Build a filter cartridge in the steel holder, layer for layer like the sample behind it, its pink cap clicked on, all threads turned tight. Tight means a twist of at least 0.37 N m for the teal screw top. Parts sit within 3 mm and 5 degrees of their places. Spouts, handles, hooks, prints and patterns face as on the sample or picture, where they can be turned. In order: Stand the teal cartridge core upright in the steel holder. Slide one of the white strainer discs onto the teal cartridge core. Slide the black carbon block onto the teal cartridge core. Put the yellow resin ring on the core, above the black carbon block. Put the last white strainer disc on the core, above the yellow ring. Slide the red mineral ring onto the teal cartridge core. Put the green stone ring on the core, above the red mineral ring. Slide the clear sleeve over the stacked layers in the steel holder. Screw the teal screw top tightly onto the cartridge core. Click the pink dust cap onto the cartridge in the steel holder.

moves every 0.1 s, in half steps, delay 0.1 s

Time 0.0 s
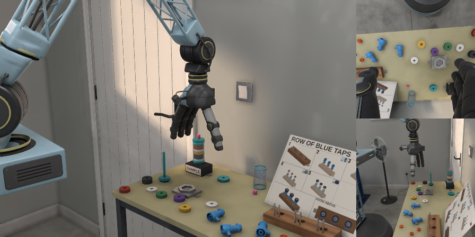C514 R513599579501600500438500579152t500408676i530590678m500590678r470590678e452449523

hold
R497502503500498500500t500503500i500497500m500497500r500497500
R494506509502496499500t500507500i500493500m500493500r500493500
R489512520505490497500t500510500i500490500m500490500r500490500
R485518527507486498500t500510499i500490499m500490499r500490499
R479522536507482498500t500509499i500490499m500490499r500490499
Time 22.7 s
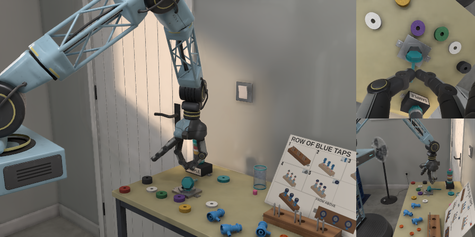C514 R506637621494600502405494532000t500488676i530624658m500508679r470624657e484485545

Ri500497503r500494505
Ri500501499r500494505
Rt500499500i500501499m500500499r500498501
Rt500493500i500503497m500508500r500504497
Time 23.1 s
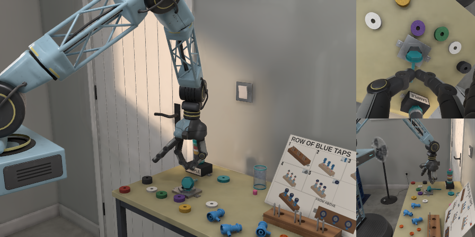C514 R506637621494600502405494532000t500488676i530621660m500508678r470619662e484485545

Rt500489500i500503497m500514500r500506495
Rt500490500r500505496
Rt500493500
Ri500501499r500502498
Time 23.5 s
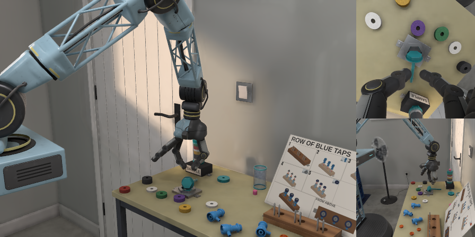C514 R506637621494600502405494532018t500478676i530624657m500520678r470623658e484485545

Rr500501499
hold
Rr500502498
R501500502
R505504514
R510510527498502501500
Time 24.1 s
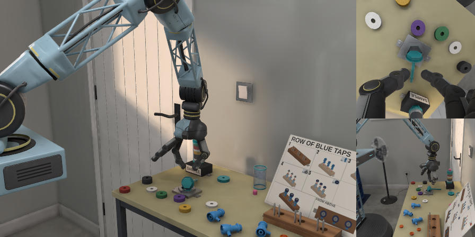C514 R506637622494600502405494532022t500476676i530625657m500522678r470623659e484485545

R515526539496502501500
R516540543496504501500
R515554539496504501500
R511558531496502501500
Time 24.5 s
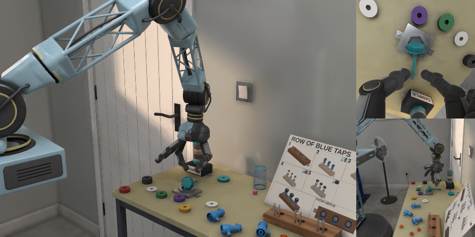C514 R509643629493600500406493534022t500476676i530625657m500522678r470623659e486492551

R508556518
R503546511
R499532506500498500500
R495520505500492500500
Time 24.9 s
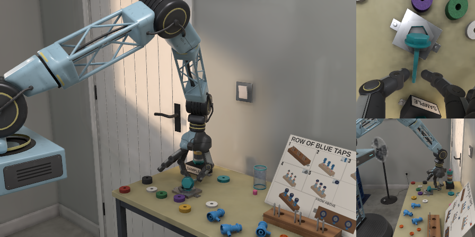C514 R511653633492600498406493534022t500476676i530625657m500522678r470623659e489502557

R488510505500482500500
R480502506500474500500
R474500506500470500500
R474500506498468500500
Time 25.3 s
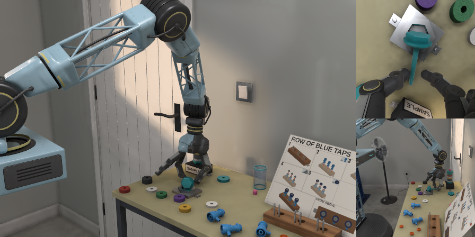C514 R508655634492600496403493521022t500476676i530625657m500522678r470623659e489504559

R474500504494468499500
R475500502492468500500
R473500500490468500500
R476500498488470499500
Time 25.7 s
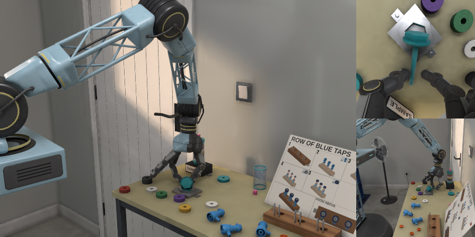C514 R502655634494599490400494497022t500476676i530625657m500522678r470623659e487504563

R475500500484472498500
R477500501482472498500
R478500499480474497500
R480500497479476495500
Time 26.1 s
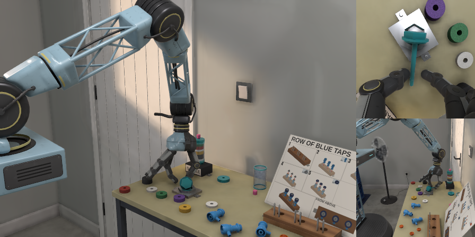C514 R498655634498598480402494480022t500476676i530625657m500522678r470623659e485505568

R480500497477478492500
R484502500475480492500
R492502498471486493500
R503504497469494492500
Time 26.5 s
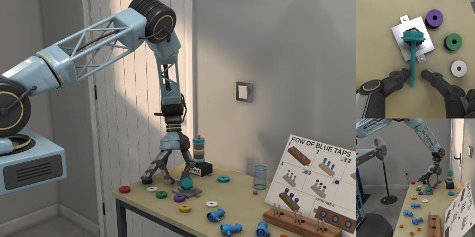C514 R495655633507592462406493466022t500476676i530625657m500522678r470623659e477508580

R509504498469500492500
R509502496471504493500
R507502498476504496500
R505502497482502498500
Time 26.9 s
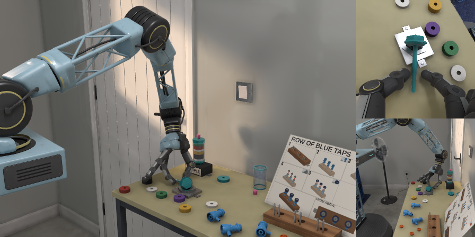C514 R496656632510583445406491469022t500476676i530625657m500522678r470623659e473517590

hold
hold
hold
R503502497t500503500m500497500r500502498
R503504495t500502500i500499501m500495499r500501499e507506496
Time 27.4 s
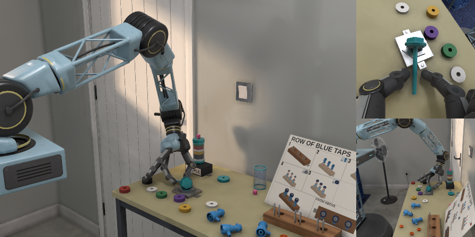C514 R497656632510581442405490469022t500476676i530625657m500522678r470623659e472519592

Rt500505499i500495505m500491497r500498501e507508496
Rt500507498i500493506m500488496r500494505
Rt500507498i500493506m500490496r500492506
Ri500492506m500493498r500493505
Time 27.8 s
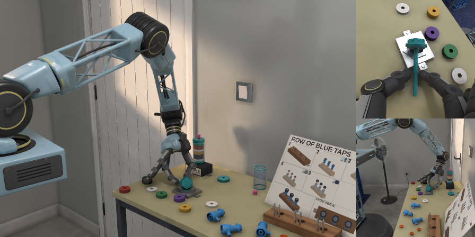C514 R497656631511581442405490469009t500481675i530621660m500513676r470618663e473519591

R500502500500500500500i500492506m500495499r500495503
Rt500503499i500492506m500497499r500499501
Rt500504499i500492505m500495498
Ri500492505m500494498r500503498
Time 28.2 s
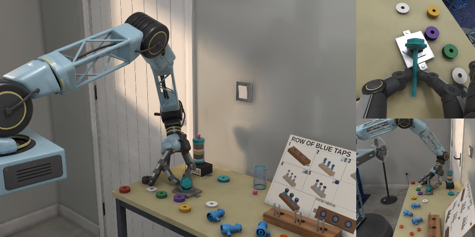C514 R497656631511581442405490469006t500482674i530611668m500512676r470606672e473519591

Ri500493504
Rt500505499i500493504m500493498
hold
R500500500502500500500i500496502
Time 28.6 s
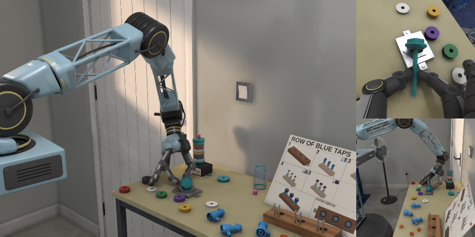C514 R497656631511581442405490469005t500483675i530602673m500512676r470606672e473519591

R498496500505500503500
R500492498511500505500t500506498i500497501m500492497
R500488498515500506500t500503499m500495498
R502482499519500507500t500501500i500500499m500498500r500504497
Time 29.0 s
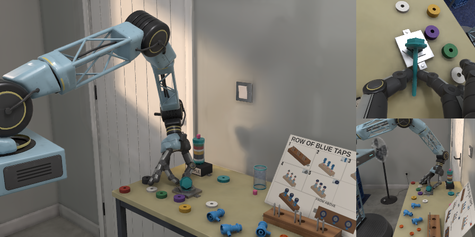C514 R497656632509583445406490469005t500483675i530598675m500512676r470606672e474517589

R500480498522500510500i500505497r500506496
R503476497526500510500i500507497m500497499r500507495
R503476495528502511500t500503499i500505498m500495498
R503476497528500511500t500504499i500499500m500494498r500503498
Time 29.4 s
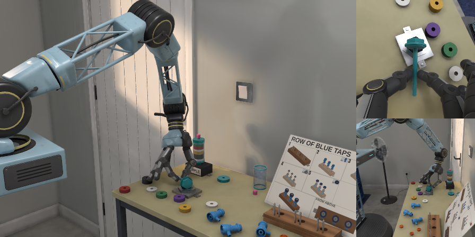C514 R497652631505590457406490467007t500482675i530601673m500512677r470608670e478509580

R503478495528500511500t500505498i500496502m500493497r500501499
R501478494528500511500i500495502m500492497
R504478491528502511500i500495502m500494497r500499501
R504478493528500511500i500496502m500493497r500496503
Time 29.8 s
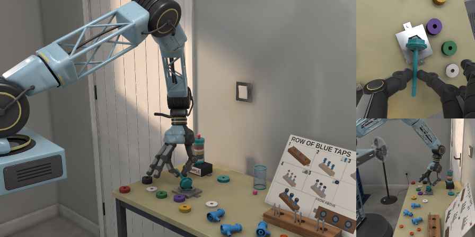C514 R498648631499597475407490465005t500483675i530600674m500512677r470609669e483501566

R504478491528500511500i500497502m500494497r500495503
R505480489528500511500t500503499i500498501m500495498r500498501
R505482489528500511500t500504499m500494498r500501499
R504484491524500510500t500505498m500492497r500498501
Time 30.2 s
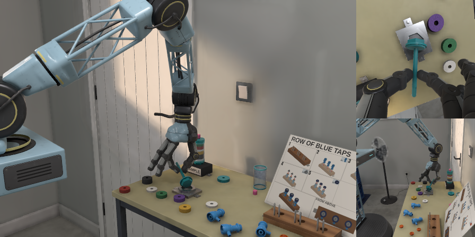C514 R498643629491600496408490463005t500483675i530595676m500512677r470605672e490495547

R502486492519500507500m500491496
R501492496513500505500t500504498m500493497r500496502
Rt500502500i500501499m500497499
Rt500501500i500506497m500498499r500500499
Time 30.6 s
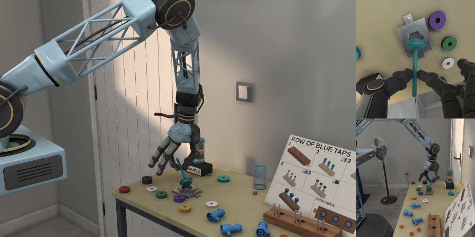C514 R498641628487599508408491462005t500483675i530595676m500512677r470603673e492495539

R500500500i500509496
Rt500503499i500509496m500497499r500503498
Ri500506497r500503498
hold
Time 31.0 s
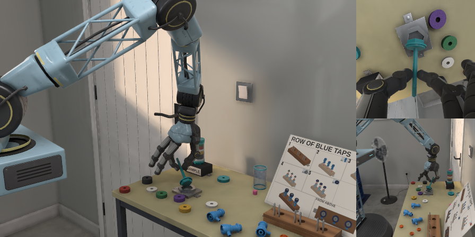C514 R499641628486599508408491462006t500482676i530603672m500512677r470603672e492495538

R500498498502502500500i500503498r500502499
R503494497506502501500
R506490493513504505500
R507486487523508508500
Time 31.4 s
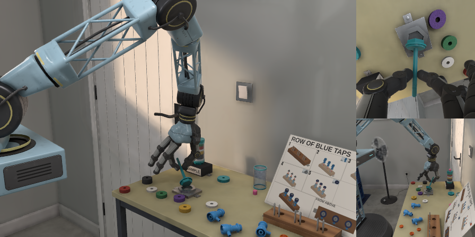C514 R499641628486599510408491462006t500483676i530606670m500512677r470606670e493495537

R508484483529510509500m500495498
R509482480533510510500t500503499i500498501m500494498r500499501
R509484480533510510500i500497502m500495498r500497502
R510488478535512510500i500497502m500494498
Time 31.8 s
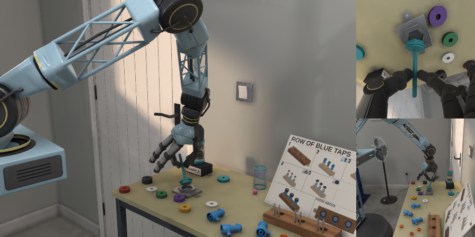C514 R500637625482594530406492467006t500483676i530606670m500512677r470606671e498498515

R509488480535512508500t500504499i500496503r500496502
R505492479535512508500t500505498i500494503m500492497r500496502
R506494477535512507500t500506498i500494503m500491496r500495502
R506496475535512506500t500507498m500490496r500494503
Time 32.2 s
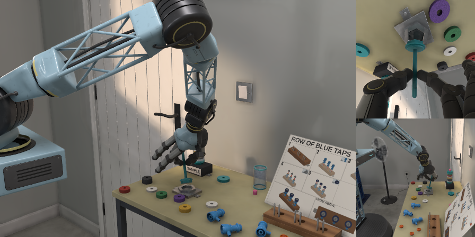C514 R502635622480585549404494472005t500483676i530602673m500512677r470602673e501505498

R506498475535510507500i500496502r500495502
R504500476536510505500r500496502
R504504476536512505500i500497501
R502506476536512505500
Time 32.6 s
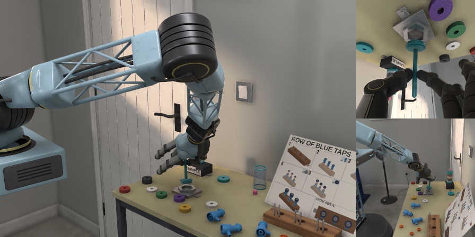C514 R503634618482570569402496478005t500483676i530597675m500511677r470596675e503522474

R502510476534512502500
R501510478533510502500
R498510481529508501500
R501508486522506501500t500505498m500491497
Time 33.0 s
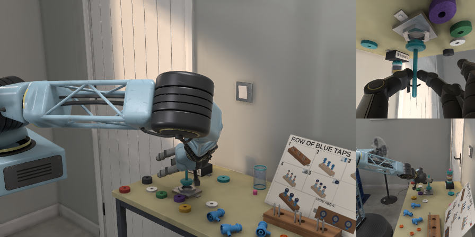C514 R503636613487552584401498485005t500483676i530595676m500511677r470595676e499549452

R500506492514504501500t500503499i500501500m500495498r500501500
Rt500502499i500505498m500496498r500505498
Ri500508496r500508496
Ri500508496r500508496
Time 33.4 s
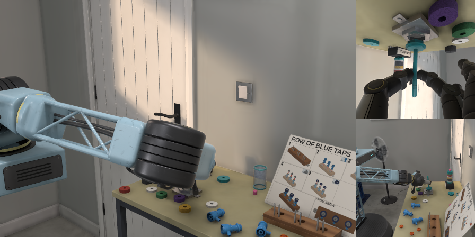C514 R504637611489543590401499488006t500483676i530598675m500512677r470598675e493566442

Ri500507496r500507496
hold
R500500500498500500500
R500500500496498499500e506482508
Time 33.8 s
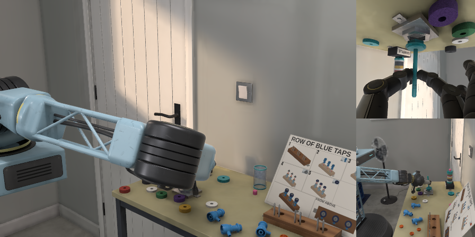C514 R504637611489543590401499488006t500483676i530605671m500512677r470605671e493566442

R498500500494498499500e507480512
R500502498492496498500e508476510
R500502498492496500500
R500504498492496500500
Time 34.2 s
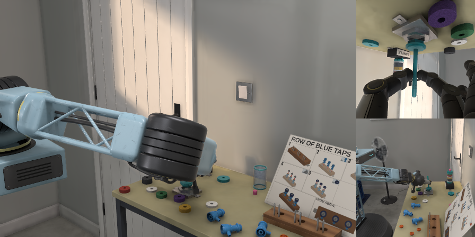C514 R504637611488546588401499487006t500483676i530606670m500512677r470606671e495562444

Ri500501499r500501499
R500502500
hold
hold
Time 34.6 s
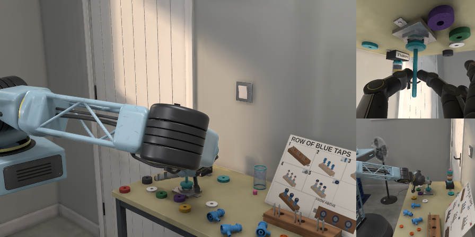C514 R504638611486549586401499485006t500483676i530607670m500512677r470607670e496559446

hold
R500502500
R500506500
R500508500
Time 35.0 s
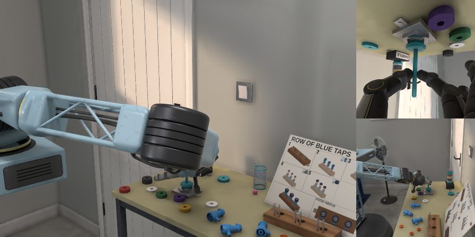C514 R504638611486549586401499485006t500483676i530607669m500512677r470607670e496559446

R500508500
hold
R498502500
hold
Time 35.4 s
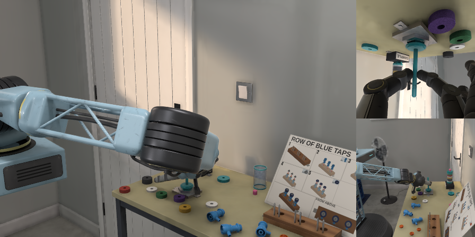C514 R504639611486549586401499485006t500483676i530607669m500512677r470607670e496560446

hold
hold
R500506500
R500510500
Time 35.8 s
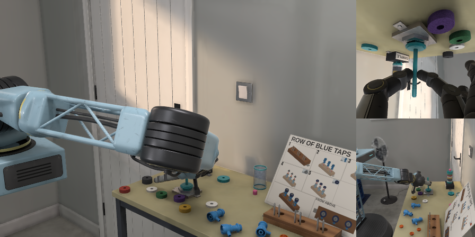C514 R504640611486549586401499485006t500483676i530607669m500512677r470607670e496560446

hold
hold
hold
R500502500t500499501i500501500m500500501r500501499
Rt500480507i500506497m500519507r500506497
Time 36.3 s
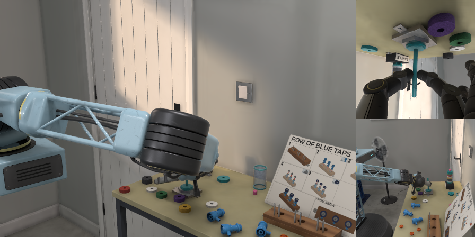C514 R504641611486549586401499485006t500483676i530607669m500512677r470607670e496561446

Rt500456509i500512492m500539508r500511493
Rt500441503i500513490m500559503r500514489
Rt500447497i500512490m500558496r500512491
Rt500464493m500541494
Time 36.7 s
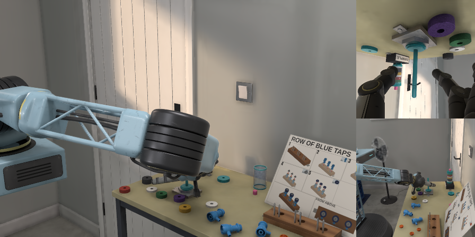C514 R504641611486549586401499485097t500438684i530619661m500559685r470619662e496561446

Rt500479493i500504497m500522494
Rt500486494m500509497
hold
R500496502t500499498m500498499
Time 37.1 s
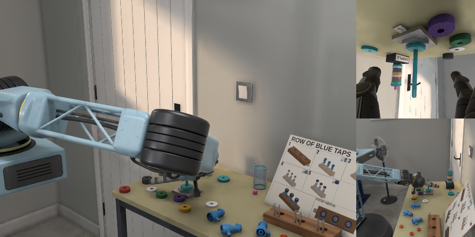C514 R504641611486549586401499485152t500409676i530625657m500590679r470624657e496561446

R500488502496498499500t500505499m500494499
R500480502494494499500t500509500m500491500
R500474500490492498500t500510500m500490500
R498470500488492499500t500510500m500490500
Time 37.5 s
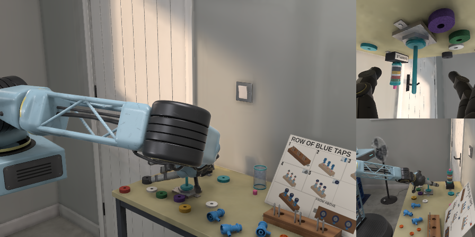C514 R503638611485551585402499483143t500415676i530625657m500582678r470624657e497557448

R497460503486490497500t500508500m500489500
R492458506483486496500t500507500m500490500
R490456506481484495500t500506500m500489500
R484458506479484495500t500506500m500489500
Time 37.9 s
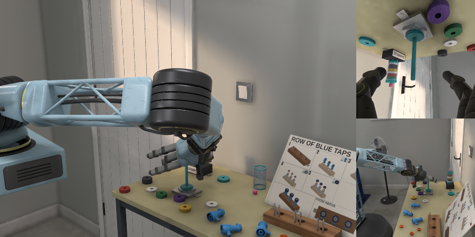C514 R503631612480560577403499475120t500425677i530625657m500569678r470624657e499543453

R478462507481484495500t500507499m500489499e505420547
R471472508481484495500t500508499m500489500e504426550
R467486509481484495500t500508499m500489500e505432557
R462496511479484493500t500509500m500489499e505432565
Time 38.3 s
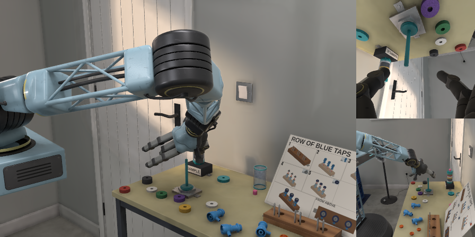C514 R497624613474572564407498464096t500434676i530625657m500553678r470624657e500523465

R462506511480484491500t500509500m500488493
R465512510480484491500t500510500m500488488
R467518509480484491500t500509500m500489485
R469520509481484491500t500509500m500491489
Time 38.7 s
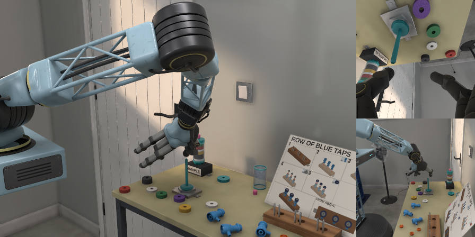C514 R490626614472580553411498455072t500443676i530625657m500539669r470624657e501514476

R471522509481484491500t500509496m500497494
R471524508480484489500t500511491m500497498
R471524509480484489500t500511486m500497499
R471528509482484488500t500511485
